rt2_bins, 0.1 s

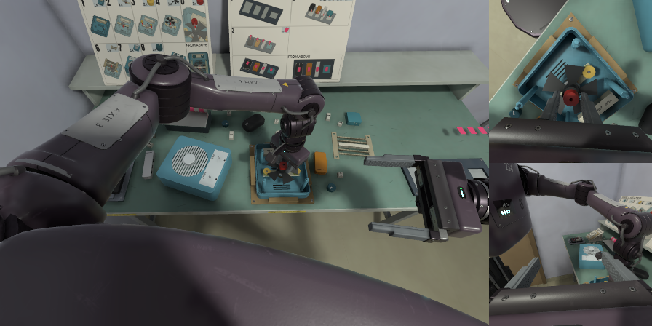R 310 -168 362, -4 98 -21, 100 5 5, 110. L 489 -28 90, 0 0 -100, 59 81 0, 35. Base. Camera 120 13 702, 49 12 -86, 24 -97 0

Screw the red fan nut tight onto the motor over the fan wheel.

0 128 128 128 128 128 128 0 128 128 128 128 126 167 187 128 128 128
